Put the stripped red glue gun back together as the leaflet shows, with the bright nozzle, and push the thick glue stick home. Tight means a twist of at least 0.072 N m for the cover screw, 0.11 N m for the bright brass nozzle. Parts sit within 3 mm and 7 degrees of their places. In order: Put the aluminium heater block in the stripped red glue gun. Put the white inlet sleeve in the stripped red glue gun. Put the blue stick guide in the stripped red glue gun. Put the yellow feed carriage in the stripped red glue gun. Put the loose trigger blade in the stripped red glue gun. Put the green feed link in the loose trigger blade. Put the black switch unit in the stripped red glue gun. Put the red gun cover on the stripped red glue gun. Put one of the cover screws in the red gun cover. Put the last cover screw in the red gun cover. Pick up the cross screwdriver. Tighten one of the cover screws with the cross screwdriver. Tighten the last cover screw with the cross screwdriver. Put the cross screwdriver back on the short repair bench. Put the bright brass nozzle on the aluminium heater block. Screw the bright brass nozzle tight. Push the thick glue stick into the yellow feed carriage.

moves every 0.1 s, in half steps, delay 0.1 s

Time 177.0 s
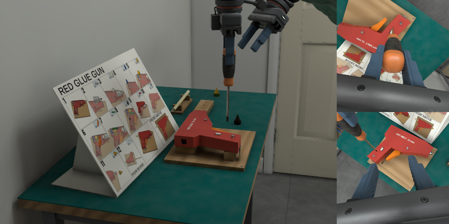C520 R552576576439571464454505589050e619532716 L535578544500600502509502400028e583517426

L511500480500416500500e527474502
L511504482500434500500
L510508486500458500500e499506494
L507506491500478500500e483522493
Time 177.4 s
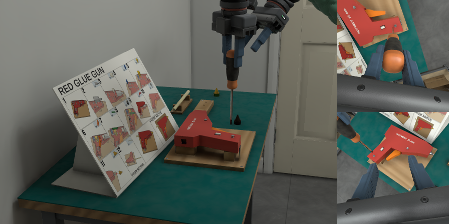C520 R552576576439571464454505589050e619532716 L538579540499600502563502422028e590512424

L503502495e477524496
L502500498500498500500e482516501
hold
hold
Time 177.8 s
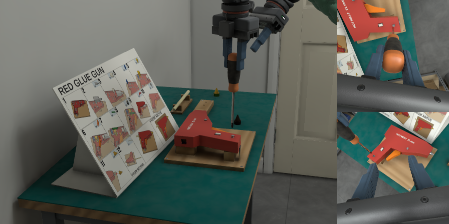C520 R551577576439571464454505589050e619532716 L538580538499600502571502429028e589515422

L504496501500500500500
L502498502
L502506502
L502514500
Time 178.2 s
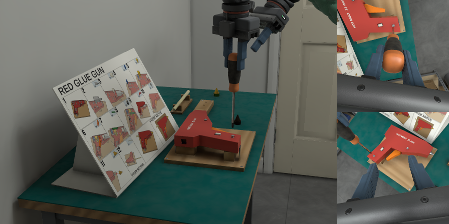C520 R552576576439571464454505589050e619532716 L538580539499600502571501429028e589515422

L504520499498500498500
L502518500
L502516502500500500500
L502512502
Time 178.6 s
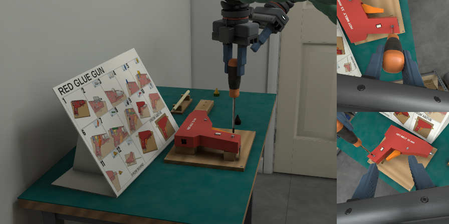C520 R552576576439571464454505589050e619532716 L538584538500600500571500429028e587516422

L504506499
L502504500500502500500
L502502500500512500500
L502502500500530500500
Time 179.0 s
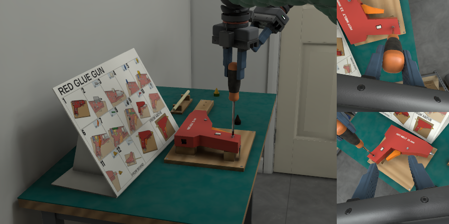C520 R552576576439571464454505589050e619532716 L538586539500600501570501429028e587517422

L502502500500568500500e473530498
L502502500500602500500
L502502502500616500500e462548494
L502502500500622500500
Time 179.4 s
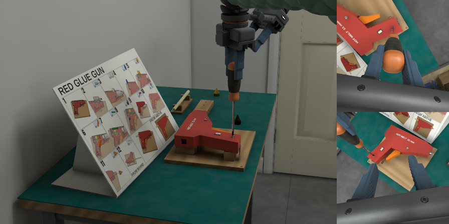C520 R552576576439571464454505589050e619532716 L538586539500600501532500405028e583522421

L504502501500622500500e465548496
L504502499500622500500
L504502499500622500500e467546497
L502502500500622498500
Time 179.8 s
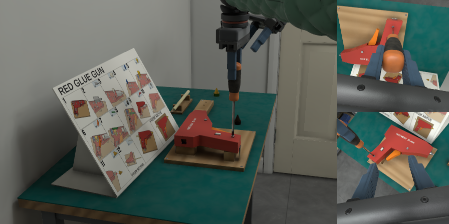C520 R552576576439571464454505589050e619532716 L538586539500600500448500415028e577531419

L502502500500618498500e472540501
L504502499500618500500
L504502499500618500500e474540502
L504502499500616498500
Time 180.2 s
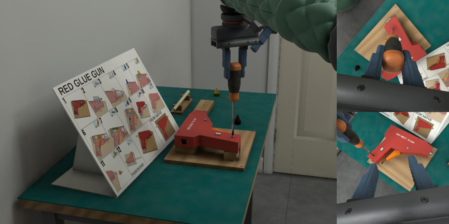C520 R552577576439571464454505589050e619532716 L538586539500600499401500484028e573539418

L504502499500618498500e474540504
L504502499500616498500
L504502499500616498500e478538502
L504502497500616498500
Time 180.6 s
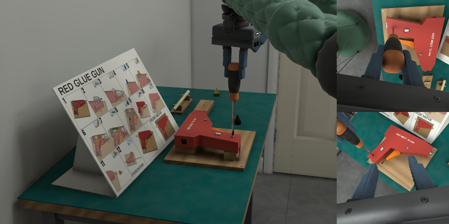C520 R552576576439571464454505589050e619532716 L539586539499600499422500563028e569546418

L502502498500616498500e479538506
L502502498500618498500
L502502500498618498500e479536506
L504502499498616498500
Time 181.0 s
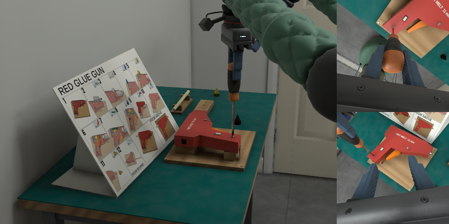C520 R552576576439571464454505589050e619532716 L538586539499600500495500600028e566553418

L502502500498614500500e481536507
L502502498498616498500
L502502498498604498500e483532507
L502502500498578500500
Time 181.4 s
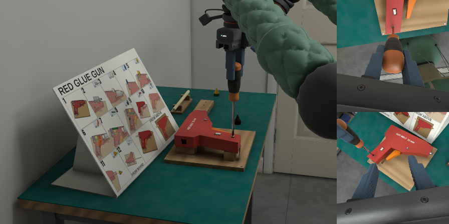C520 R552576576439571464454505589050e619532716 L538586539499600501571501570028e562560418

L502502500498546500500
L502502500498522500500
hold
hold
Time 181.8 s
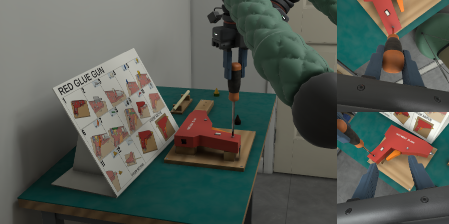C520 R552576576439571464454505589050e619532716 L538586539499600501593501538028e561563419

L502496500498486500500
L502490500500466500500
L502488500500432500500e506478501
L504492499500402500500e510470500
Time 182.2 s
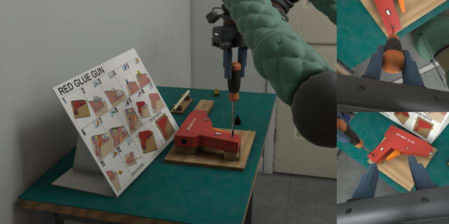C520 R552577576439571464454505589050e619532716 L538586539499600501588501547028e561562419

L506494499500388500500e510470500
L504496501500386500500
L502496502500386500500e509472505
L502498502500384500500
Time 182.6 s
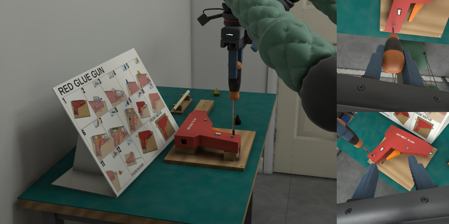C520 R552576576439571464454505589050e619532716 L539585538499600500531501595028e564555418

L502496502500386500500e511472502
L502496502500384500500
L502496502500384502500e511470504
L502496502500384502500
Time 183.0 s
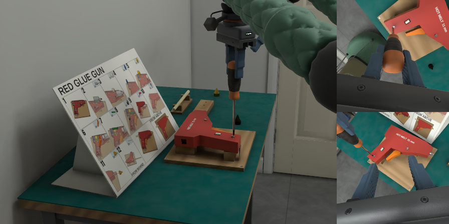C520 R552576576439571464454505589050e619532716 L539585539500600499449501586028e567549418

L502496502500384500500e513468504
L502498502502382500500
L502496500500384502500e515468506
L502496500500384500500
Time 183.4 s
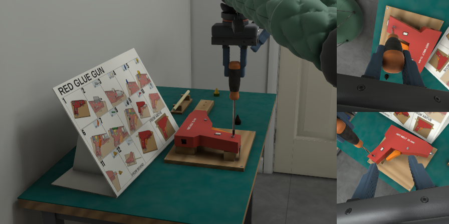C520 R552576576439571464454505589050e619532716 L539585539501600499402501518028e571541418

L502496502500384500500e516464509
L500498502500384500500
L500496500500386502500e518464509
L502496500500386502500
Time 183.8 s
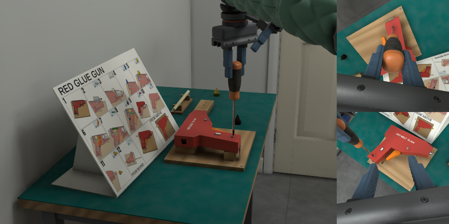C520 R552576576439571464454505589050e619532716 L538585539501600500422501438028e576534419

L502496500500386500500e518462511
L502498500500380500500
L502500500500380500500e519460517
L502504500500378500500
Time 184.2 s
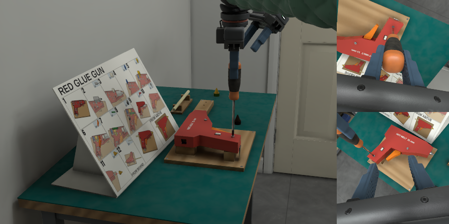C520 R552576576439571464454505589050e619532716 L538585539501600501495501400028e581525420

L502506500500394500500e517462519
L502504500500448500500
L502502500500510500500
L502502500498568500500
